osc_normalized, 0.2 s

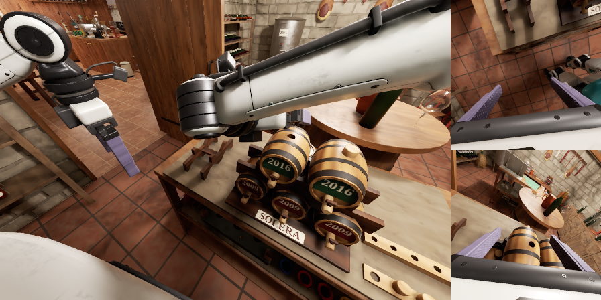R 512 18 347, 81 -37 -46, -19 -90 40, 128. L 320 390 269, 0 0 -100, -34 -94 0, 128. Base. Head 20 42. Camera 149 28 555, 70 25 -67, 34 -94 0

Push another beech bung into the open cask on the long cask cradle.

[0.006, 0.002, 0.002, 0.000, 0.000, 0.000, -0.37, 0.000, 0.000, 0.000, 0.000, 0.000, 0.000, -1.00, 0.000, 0.000, 0.000, 0.000, 0.000]
